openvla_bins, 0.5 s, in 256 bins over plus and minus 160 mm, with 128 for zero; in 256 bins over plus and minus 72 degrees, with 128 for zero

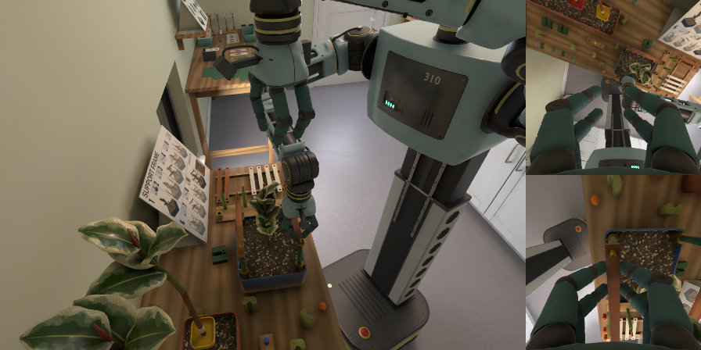R 95 150 780, 6 76 65, -99 11 -4, 11, tips 18 -14 131, 19 14 131, -19 14 131, -19 -13 131. L 28 -78 457, 6 76 65, -45 -56 70, 30, tips 19 23 131, 19 -23 131, -19 -23 131, -19 23 131. Base. Camera 834, -6 -76 -65

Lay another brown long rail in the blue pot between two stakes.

129 135 134 128 128 128 0 128 128 128 128 128 128 128 128 128 128 128 128 128 128 128 128 128 128 68 128 128 128 128 128 128 128 128 128 128 128 128 128 128 128
